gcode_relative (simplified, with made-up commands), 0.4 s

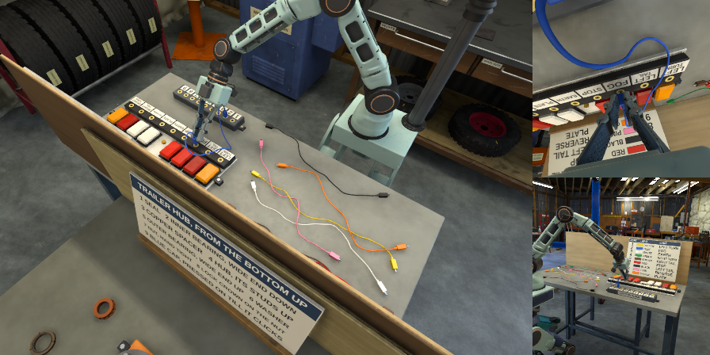R 453 -445 68, 63 -2 -78, 3 100 0, 11. Base. Camera 941 139 836, -50 -31 -81, -56 83 3

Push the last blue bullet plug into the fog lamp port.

G91 G1 X-1.3 Y1.9 Z-9.8 A0.7 B0.9 C-0.1 S0.0
